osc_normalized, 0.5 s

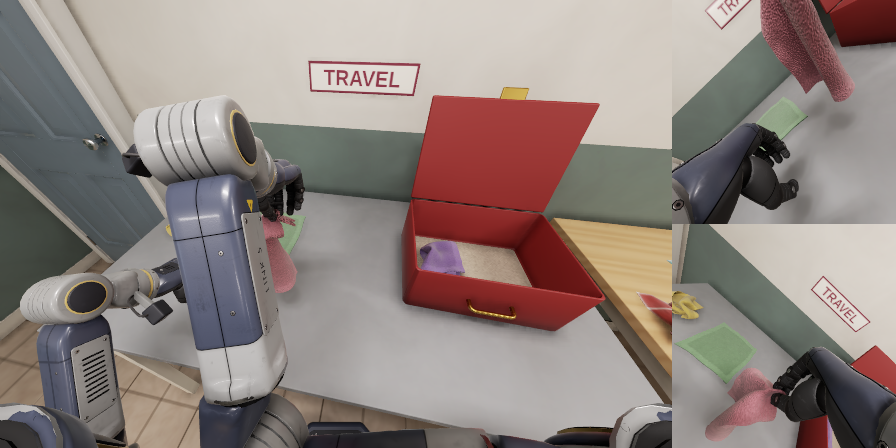R 443 115 1144, 16 -1 -99, 98 -6 16, 0, tips 19 36 125, 23 53 127, 8 48 126, -12 47 122, -28 49 110. L 405 308 932, 13 -5 -99, -93 34 -14, 32, tips 15 -23 124, 21 -70 125, 4 -71 125, -13 -71 122, -28 -73 110. Base. Head 0 42. Camera 116 2 1406, 74 0 -67, 0 -100 0

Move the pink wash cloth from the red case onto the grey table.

[0.031, 0.312, -0.280, -0.004, 0.082, 0.062, 1.00, 0.000, 0.000, 0.000, 0.000, 0.000, 0.000, 0.000, 0.000, 0.000, 0.000, 0.000, 0.000, 0.000, 0.000, 0.000, 0.000, 0.000, 0.000, 0.000, 0.000, 0.000, 0.33, 0.000, 0.000, 0.000, 0.000, 0.000, 0.000, 0.000, 0.000, 0.000, 0.000, 0.000, 0.000, 0.000, 0.000, 0.000, 0.000, 0.000, 0.000, 0.000, 0.000]
